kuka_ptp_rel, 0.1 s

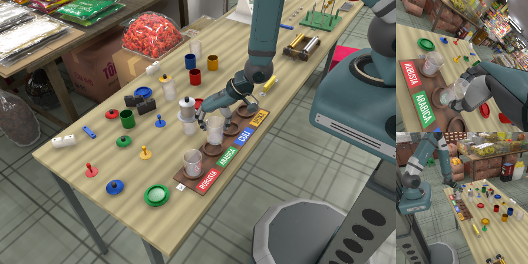R joints -34 39 139 -36 0, 391 238 113, 1 1 -100, 83 56 1, 49, tips 15 12 124, 24 76 125, 6 77 125. Torso joints 771. Base. Camera -43 754 775, 49 -50 -71, -74 -67 -5

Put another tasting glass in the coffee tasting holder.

PTP_REL {A1 -0.23, A2 1.14, A3 -0.52, A4 -0.54, A5 -0.15}
GRIP(34.6)
